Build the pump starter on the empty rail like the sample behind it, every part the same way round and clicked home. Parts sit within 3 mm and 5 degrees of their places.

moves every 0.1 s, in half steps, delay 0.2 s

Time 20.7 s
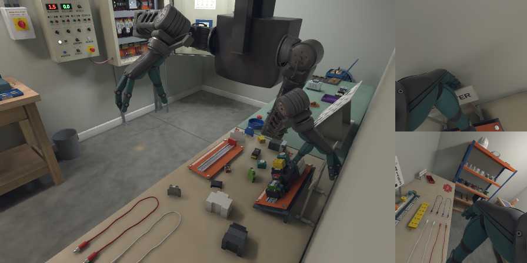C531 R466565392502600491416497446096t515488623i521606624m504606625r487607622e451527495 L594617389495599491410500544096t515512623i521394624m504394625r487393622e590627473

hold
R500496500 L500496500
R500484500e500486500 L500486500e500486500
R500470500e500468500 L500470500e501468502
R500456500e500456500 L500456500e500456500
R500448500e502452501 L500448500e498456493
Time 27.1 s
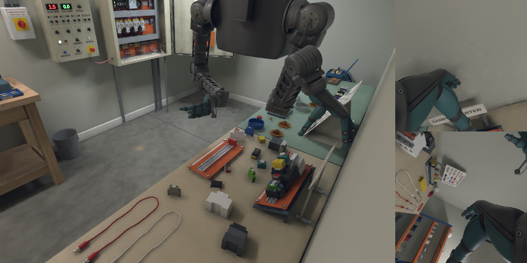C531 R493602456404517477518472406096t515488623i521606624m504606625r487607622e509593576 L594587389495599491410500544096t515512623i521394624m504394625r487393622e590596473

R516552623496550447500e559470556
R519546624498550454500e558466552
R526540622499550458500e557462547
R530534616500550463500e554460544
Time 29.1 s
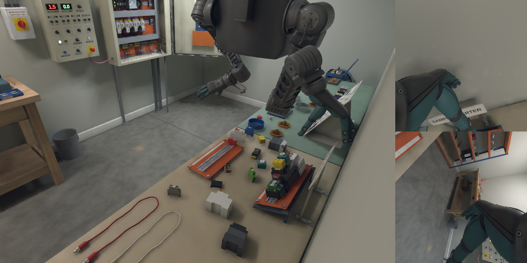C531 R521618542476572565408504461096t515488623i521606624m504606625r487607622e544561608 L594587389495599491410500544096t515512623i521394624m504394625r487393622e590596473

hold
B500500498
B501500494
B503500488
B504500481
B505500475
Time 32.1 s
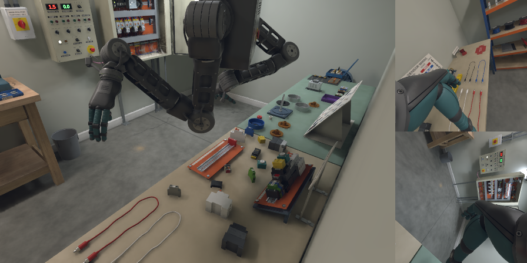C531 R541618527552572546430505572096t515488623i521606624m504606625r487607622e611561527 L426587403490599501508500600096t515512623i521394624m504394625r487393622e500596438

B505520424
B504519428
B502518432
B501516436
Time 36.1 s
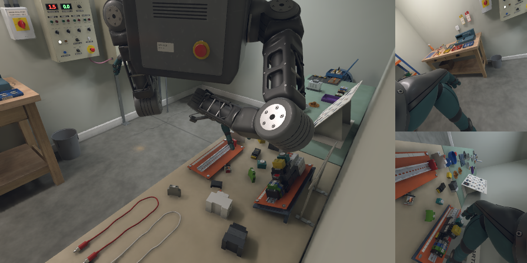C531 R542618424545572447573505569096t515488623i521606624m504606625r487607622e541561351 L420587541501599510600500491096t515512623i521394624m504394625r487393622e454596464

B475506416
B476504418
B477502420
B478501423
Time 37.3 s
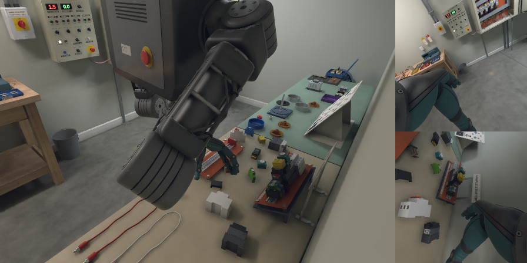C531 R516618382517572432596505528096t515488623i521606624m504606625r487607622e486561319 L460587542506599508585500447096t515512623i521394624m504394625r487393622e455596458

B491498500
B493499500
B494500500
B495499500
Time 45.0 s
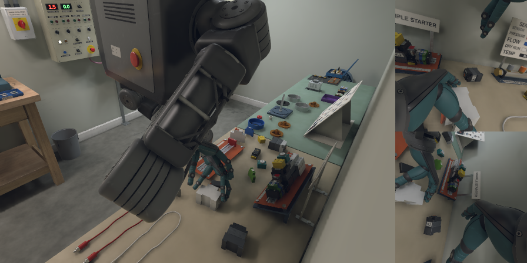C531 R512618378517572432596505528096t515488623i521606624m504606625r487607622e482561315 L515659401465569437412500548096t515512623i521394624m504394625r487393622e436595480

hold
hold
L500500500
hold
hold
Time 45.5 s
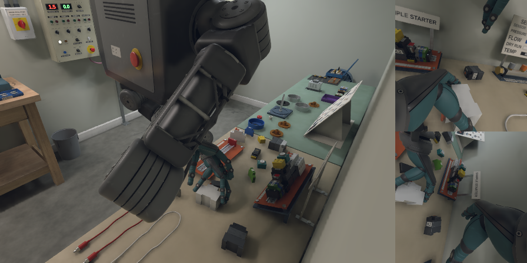C531 R512618378517572432596505528096t515488623i521606624m504606625r487607622e482561315 L515661401465569437412500548096t515512623i521394624m504394625r487393622e436595479

Lt500496501i500505501m500505500r500505500
hold
Lt500496501i500507501m500505500r500505500
Li500506500m500505500r500505500
Li500505500m500505500r500505500
Li500504500m500505500r500505500
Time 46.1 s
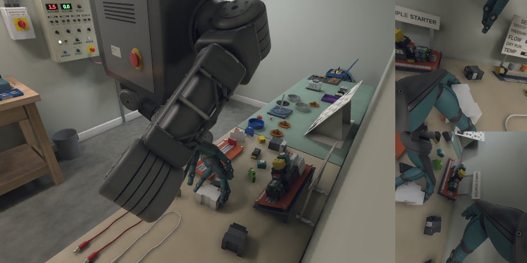C531 R512618378517572432596505528096t515488623i521606624m504606625r487607622e482561315 L515661401465569437412500548091t515508624i521404626m504401625r488401622e436595479

Li500505500m500505500r500505500
Lm500505500r500505500
Li500499500m500505500r500505500
Lm500501500r500505500
Lt500479503i500511501m500504500r500502500
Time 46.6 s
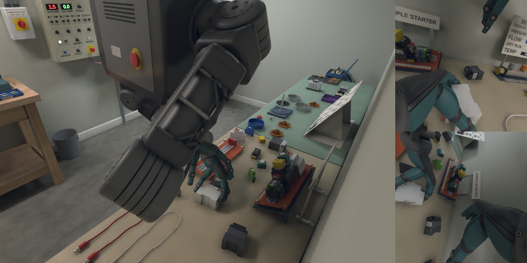C531 R512618378517572432596505528096t515488623i521606624m504606625r487607622e482561315 L515661401465569437412500548087t515509624i521406625m504407625r488407621e436595479

Lt501458501i499523499m500510499r500505500
Lt502444495i499531497m500516498r500508500
Lt502449495i499531497m500517498r500510500
L502498501t502453495i500532497m500518498
L502496501r501511500
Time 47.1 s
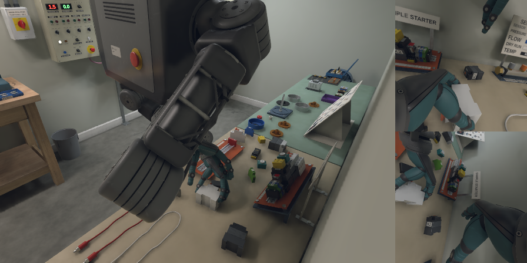C531 R512618378517572432596505528096t515488623i521606624m504606625r487607622e482561315 L515661401465569437412500548077t516500625i521408625m504407625r487407621e436595479

L501486502t501453495
L501474502502500499500
L502468509510502494500
L505464518520504489500
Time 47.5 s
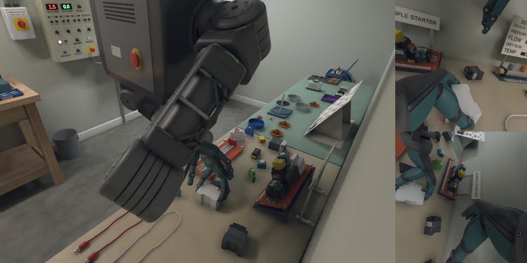C531 R512618378517572432596505528096t515488623i521606624m504606625r487607622e482561315 L515659401465570437412500548077t516500625i521408625m504407625r487407621e435595480

L510466532531504484500
L515472550539504478500
L519478567543506473500
L523482581545506473500
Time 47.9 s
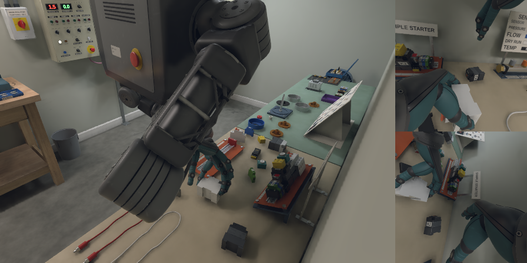C531 R512618378517572432596505528096t515488623i521606624m504606625r487607622e482561315 L517653409473585454414500550077t516500625i521408625m504407625r487407621e433593486

L525486590542506474500
L526488592538506477500
L526490594535506479500
L527490595533506478500
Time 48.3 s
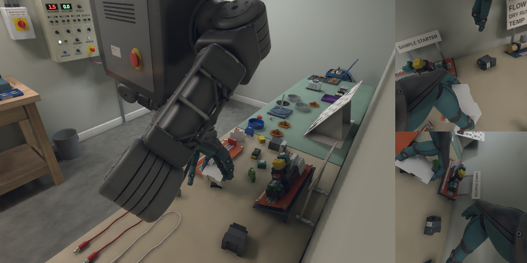C531 R512618378517572432596505528096t515488623i521606624m504606625r487607622e482561315 L522651425487597480416500554077t516500625i521408625m504407625r488407621e430590493

L526490594533504478500
L526492594533504478500t500454495m501518498
L526494592533504478500
L526496594534506476500
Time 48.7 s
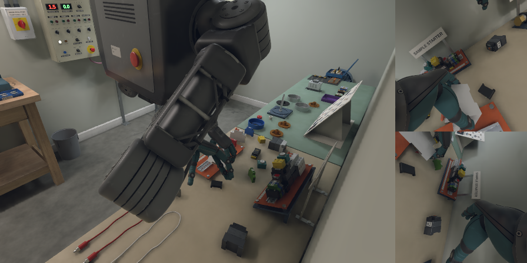C531 R512618378517572432596505528096t515488623i521606624m504606625r487607622e482561315 L528649446503600504417500556077t516500625i521408625m504407625r488407621e428586500

L526496594537506473500
L522498591539506471500
L520504578542506470500
L517508565542506468500
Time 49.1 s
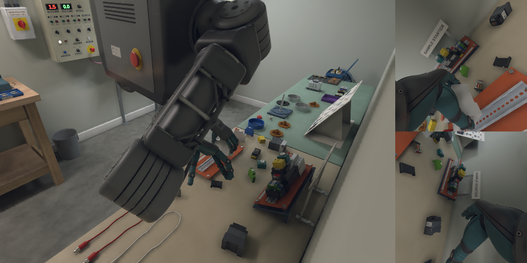C531 R512618378517572432596505528096t515488623i521606624m504606625r487607622e482561315 L534649467522593529420500560077t516500625i521408625m504407625r488407621e425583504

L511514549537506473500
L508518531527504478500
L507522519516502486500
L506524510
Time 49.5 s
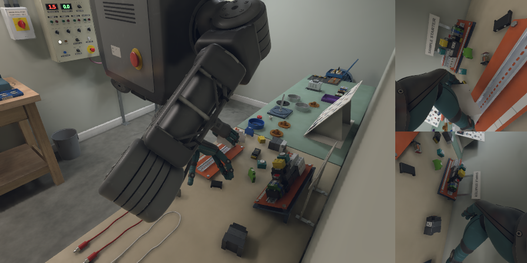C531 R512618378517572432596505528096t515488623i521606624m504606625r487607622e482561315 L538651481541576551422500563077t516500625i521408625m505407625r488407621e419585499

L504522507502500499500
L503514505
L502506501t499454496i499532497
L500502500
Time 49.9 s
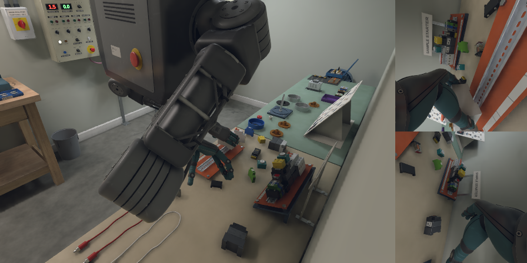C531 R512618378517572432596505528096t515488623i521606624m504606625r487607622e482561315 L540655483544571554423500563077t516500625i521408625m505407625r488407621e420586496

L500500500
hold
hold
hold
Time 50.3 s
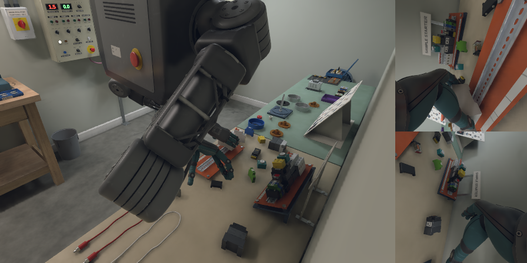C531 R512618378517572432596505528096t515488623i521606624m504606625r487607622e482561315 L540656483544572554423500563077t516500625i521408625m505407625r488407621e420587496

L506504500507500504500
L513512499515500506500
L516512500514500508500
L511510499510500509500
L505508504
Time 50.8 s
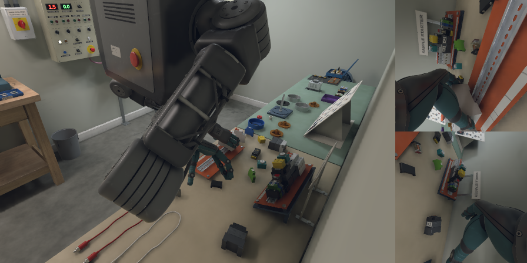C531 R512618377517572432596505528096t515488623i521606624m504606625r487607622e482561315 L542658483541569559423492563077t516500625i521408625m505407625r488407621e423588494

L503508503
L499506502
L499502504
L498500506
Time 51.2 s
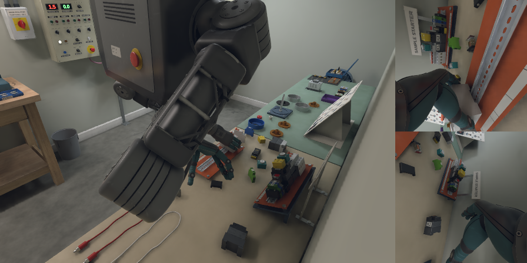C531 R512618378517572432596505528096t515488623i521606624m504606625r487607622e482561315 L542660484540569561423489563077t516500625i521408625m505407625r488407621e425589494

L498498508499500498500
L496500507495500495500t498454496
L496502505493500490500
L498504506491500487500
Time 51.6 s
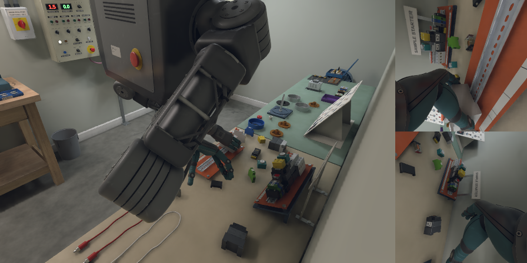C531 R512618378517572432596505528096t515488623i521606624m504606625r487607622e482561315 L542660485541569560423491563077t516500625i521408625m505407625r488407621e424588494

L499506504491500489500
hold
L501504502499498498500
hold
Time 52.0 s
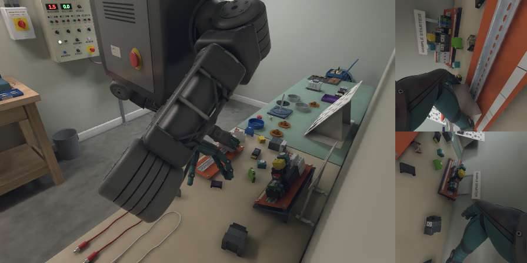C531 R512618378517572432596505528096t515488623i521606624m504606625r487607622e482561315 L541661485546570555423501563077t515500625i521408625m504407625r488407621e422588492

hold
L501512504t500449494i499535496m500519498r501512501
L500522506t501446492i499537496m500520498
L502528507t502445491i499537495
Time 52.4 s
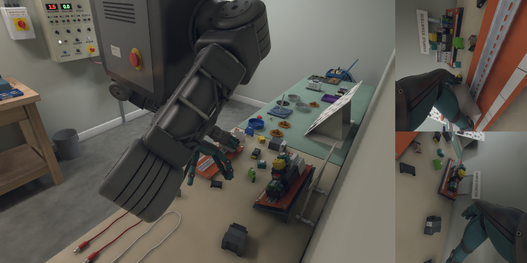C531 R512618378517572432596505528096t515488623i521606624m504606625r487607622e482561315 L541661485546569555422502563077t515500625i521408625m504407625r488407621e421589491

L501534511t506440490i500535496m501518498r500508500
hold
L501532511
hold
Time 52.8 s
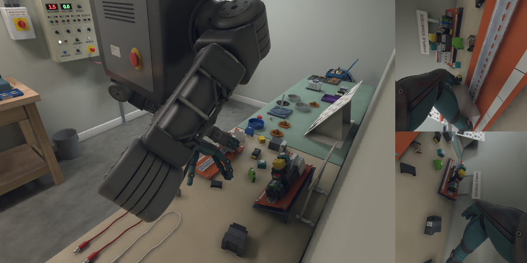C531 R512618378517572432596505529096t515488623i521606624m504606625r487607622e482561315 L541662485547569555423503563077t511501625i519409625m503408625r487408622e421589490

hold
L501524511
L502518509
L502508507
L503500505
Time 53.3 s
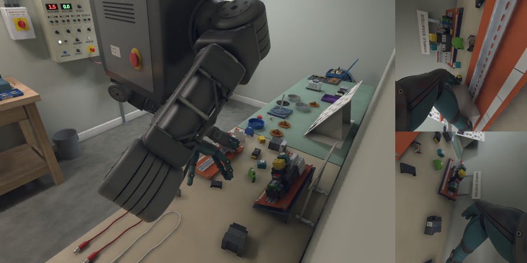C531 R512618378517572432596505528096t515488623i521606624m504606625r487607622e482561315 L541662485547569555422503563077t512501625i520409625m503408625r487407622e421589490

L501494502
L502490501
L502490499t502442489i499537495m500519497r500509500
hold
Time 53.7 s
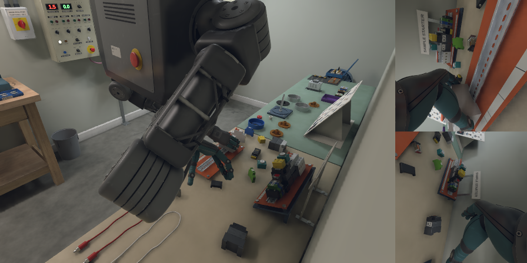C531 R512618378517572432596505528096t515488623i521606624m504606625r487607622e482561315 L541661485546570555423502563077t516499625i521407625m504407625r488406622e421589492

hold
L502494499t499470499i499519500m500510499r500505500
Lt500501500i500501500m500501500r500501500
L504496499t500502500i500498500m500498500r500498500
L502498499t499503500i500496500m500496500r500496500
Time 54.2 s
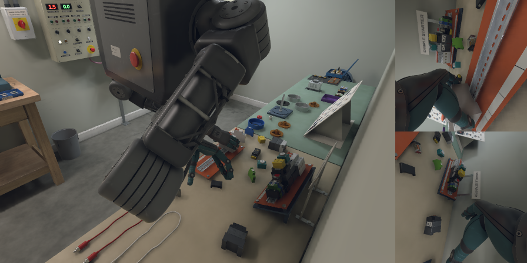C531 R512618378517572432596505528096t515488623i521606624m504606625r487607622e482561315 L541661485547569555423501564079t517500625i522406625m505406625r488406622e421588492

Lt498506499i499492500m500488500r500487500
L501504498499500502500t496508498i500491499r500489500
L501500498t496508498i500493499
L498492501t496506498m499498500
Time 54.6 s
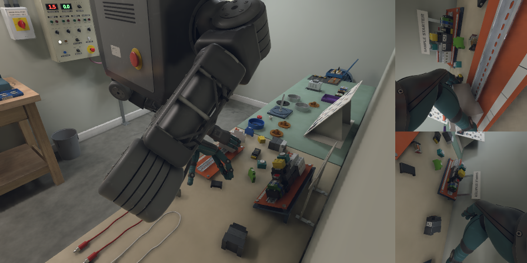C531 R512618378517572432596505528096t515488623i521606624m504606625r487607622e482561315 L542660485547569555423502563096t518509624i521398625m505396626r488395622e421589492

L496478499
L496464499
L498450499t500498501
L499442502499498502500t501497501
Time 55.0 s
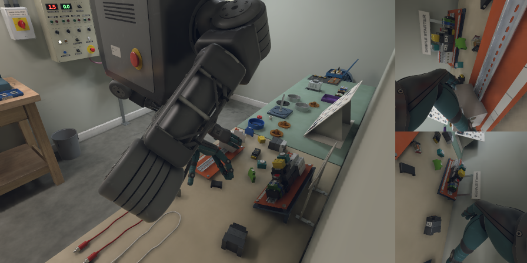C531 R512618378517572432596505528096t515488623i521606624m504606625r487607622e482561315 L542655485546569555423501563096t514515622i521394624m504394626r488393622e420587495

L507444510495494505500t501497501
L516450523490492507500
L531464544484488512500
L542480559479484515500
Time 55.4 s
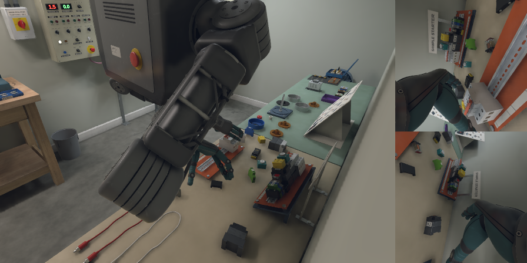C531 R512618378517572432596505528096t515488623i521606624m504606625r487607622e482561315 L543644487542573554421501561096t515512623i521394624m504394626r488393622e421583502

L552494573477480514500
L555504578477480514500
L553510571478482512500
L543512560478484511500
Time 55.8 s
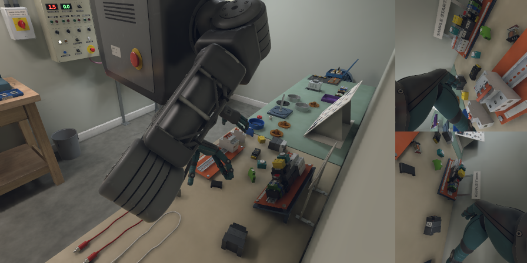C531 R512618378517572432596505529096t515488623i521606624m504606625r487607622e482561315 L552643501527584546413501550096t515512623i521394624m504394626r488393622e434579510

L528512541483486510500
L516508525488490507500
L507506510
L503502503
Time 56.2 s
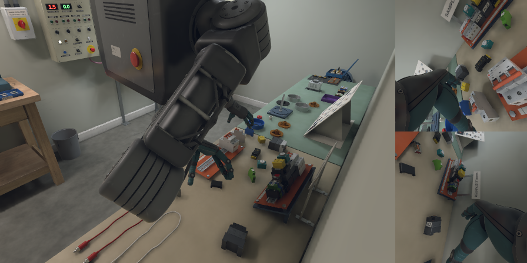C531 R512618378517572432596505529096t515488623i521606624m504606625r487607622e482561315 L559646511516591537409500541096t515512623i521394624m504394626r488393622e443577513

hold
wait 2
Li498500500m500507500r499502500
Li497500500m500530495r499521500
Li495500500m501554475r500552486
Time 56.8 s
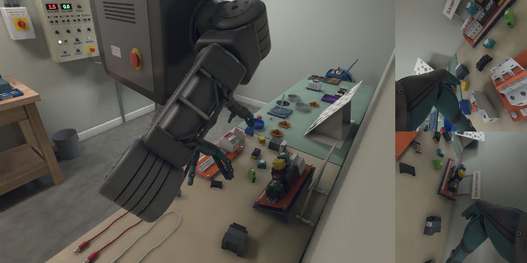C531 R512618378517572432596505528096t515488623i521606624m504606625r487607622e482561315 L559646511516591537409500541096t515512623i521394624m504394626r488393622e444577513

Li495500500m502551459r503562457
Lm503530457r503541448
Lt500501500r502514460
Lr500501486
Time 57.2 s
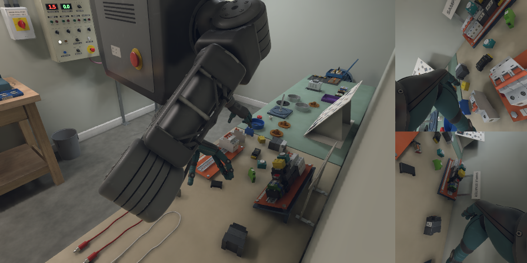C531 R512618378517572432596505528096t515488623i521606624m504606625r487607622e482561315 L559646511517591537409500541073t515512623i516395624m505452593r489456594e444577513

Lm500500496r500499495
Lt500499500m500500498
L498506499
L498512499
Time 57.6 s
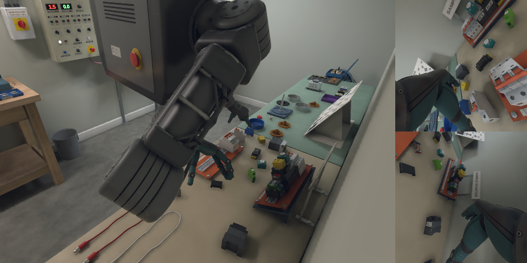C531 R512618378517572432596505528096t515488623i521606624m504606625r487607622e482561315 L559646511517591537409500541070t515512623i515396624m506456575r490459566e444577513

L497526497
L497536497500498500500
L499544498
L499546498
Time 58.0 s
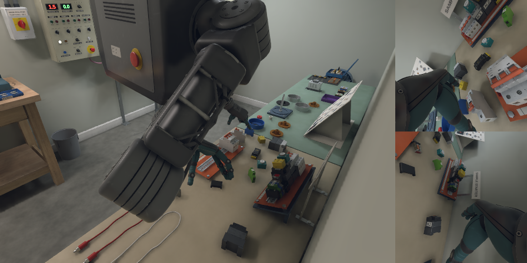C531 R512618378517572432596505528096t515488623i521606624m504606625r487607622e482561315 L559651510516591537408500540070t515512623i515396624m506456574r490459566e444578512

L500540500
L500532500
L500520500
L500510500
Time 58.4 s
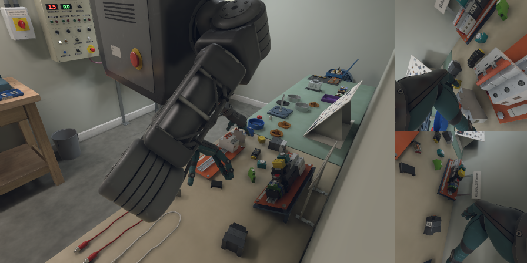C531 R512618378517572432596505528096t515488623i521606624m504606625r487607622e482561315 L559659510516591537408500540070t515512623i515396624m506456574r490459566e446581509

L500504500
hold
hold
hold
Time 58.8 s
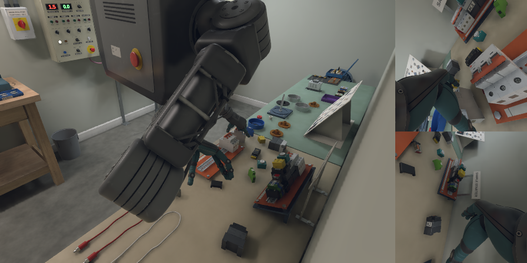C531 R512618378517572432596505528096t515488623i521606624m504606625r487607622e482561315 L558661510516591537408500540070t515511623i515396624m506456574r490459566e447581508

hold
Lt500494501i500503501
Lt500490501i500505501
Lt500491501i500505501
Lt500493501i500503500
Lt500495501i500497500
Lt500481501i500510501m500500498r500500498
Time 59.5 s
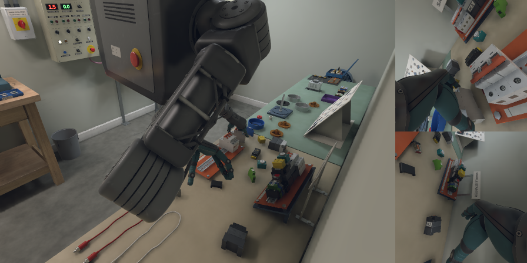C531 R512618378517572432596505528096t515488623i521606624m504606625r487607622e482561315 L559660510516591537408500540058t515503624i515404627m506456574r490459566e447581508

Lt501469499i501526502m500500497r500500497
Lt502464497i502534501m500500497r500500497
Li502534501m500500497r500500497
L500496500t503465495i502535499m500500497r500500497
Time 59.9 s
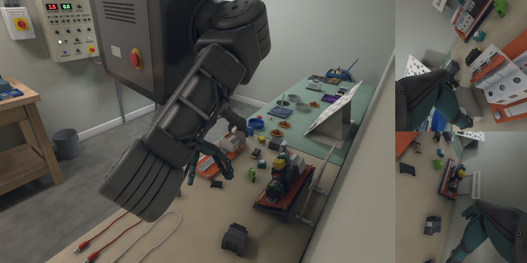C531 R512618378517572432596505528096t515488623i521606624m504606625r487607622e482561315 L558661510516591537408500540051t514497625i515405627m506456572r490459564e447581508

L500492500t503464495m500500497r500500497
L500478500m500500497r500500497e496490513
L502462499t502462495i501533499m500500497r500499497
L505442495500502500500
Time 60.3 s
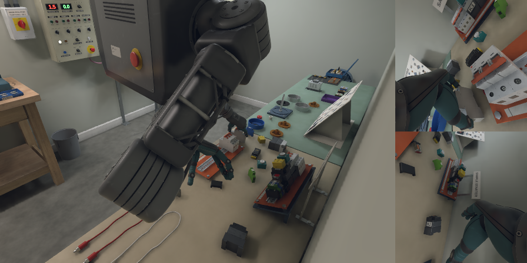C531 R512618378517572432596505528096t515488623i521606624m504606625r487607622e482561315 L558659510516591537408500540052t515498625i516406627m506456568r490459560e446580509

L506426487500504500500m500500497r500499498
L506412479500506500500
L506408472500506500500m500499498r500499498
L500410463498508499500
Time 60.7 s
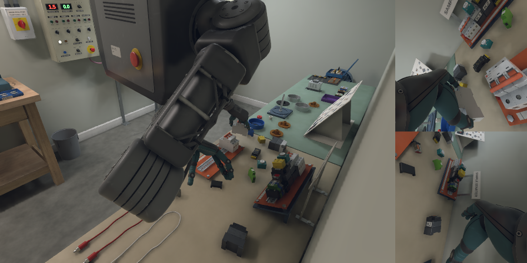C531 R512618378517572432596505528096t515488623i521606624m504606625r487607622e482561315 L559644507517591537409500542051t515498625i515406627m506456564r490458557e444577514

L492416454498508499500
L482424447500510500500
L474436439500510500500
L463456432499510502500
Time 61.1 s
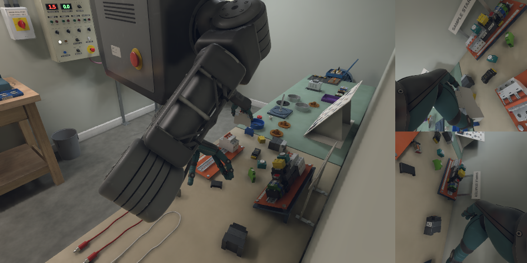C531 R512618378517572432596505528096t515488623i521606624m504606625r487607622e482561315 L557624497520591535413501548052t515498625i515406627m506455564r490457556e442573517

L453476431499512502500
L448502434500512500500
L446528441500512500500
L446554454500512500500
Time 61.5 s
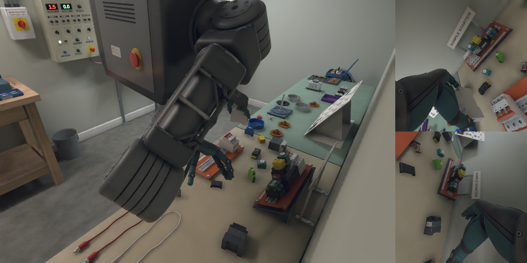C531 R512618378517572432596505528096t515488623i521606624m504606625r487607622e482561315 L549620484523591534416501555052t515498625i515406627m506455564r490457556e436574517

L451570468500510500500
L457582482500508500500
L467584493500508500500
L477578502500506500500
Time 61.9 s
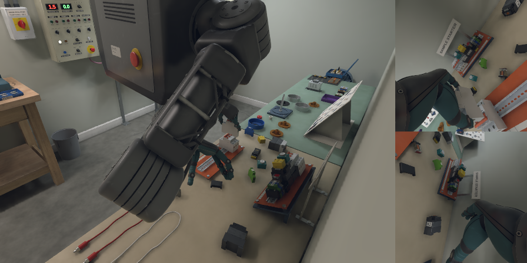C531 R512618378517572432596505528096t515488623i521606624m504606625r487607622e482561315 L539634477525591532420501560052t515498625i515406627m506455564r490457556e427576514

L488566505500504500500
L496550505
L503536505
L503522505
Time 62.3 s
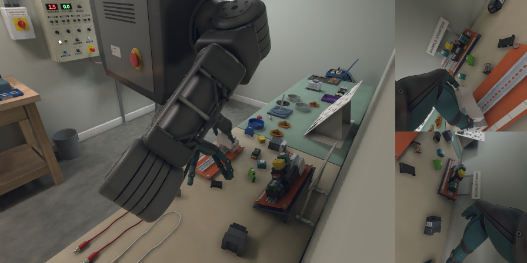C531 R512618378517572432596505528096t515488623i521606624m504606625r487607622e482561315 L535648477526591531422501563052t515498625i515406627m506455564r490457556e425577511

L503512503
hold
hold
hold
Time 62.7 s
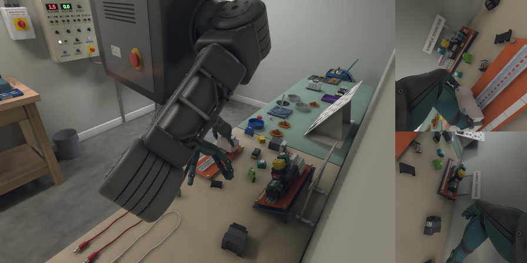C531 R512618378517572432596505528096t515488623i521606624m504606625r487607622e482561315 L536651478526591531422500563052t515498625i515406627m506455564r490457556e426578511

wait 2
L506504502507498506500
L510510503513498512500
L513512499513498514500
L510510501509498511500
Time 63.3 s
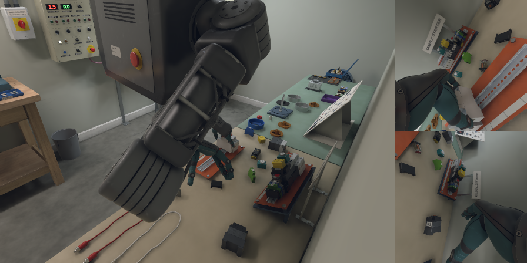C531 R512618378517572432596505528096t515488623i521606624m504606625r487607622e482561315 L536652478523591534422496563052t515498625i515406627m506455564r490457556e429579510

L506510502505500505500
L503510503
L499506502
L499502504
